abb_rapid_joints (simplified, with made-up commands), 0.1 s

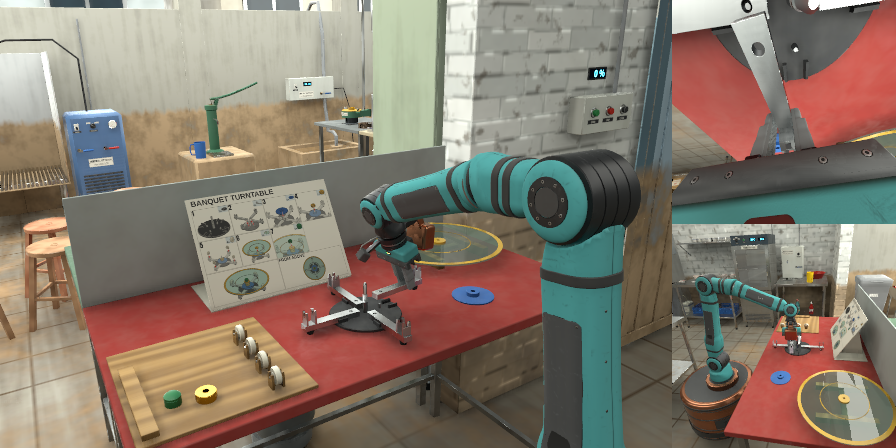R joints -7 2 108 -22 67 87, 681 3 76, 11 -33 -94, 95 31 0, 21. Camera -443 540 626, 91 -29 -30, -31 -95 -3
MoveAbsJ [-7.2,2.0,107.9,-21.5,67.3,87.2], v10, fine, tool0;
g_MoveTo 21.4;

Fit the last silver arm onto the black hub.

MoveAbsJ [-5.5,5.7,106.1,-21.8,66.9,91.6], v300, fine, tool0;
g_MoveTo 8.3;
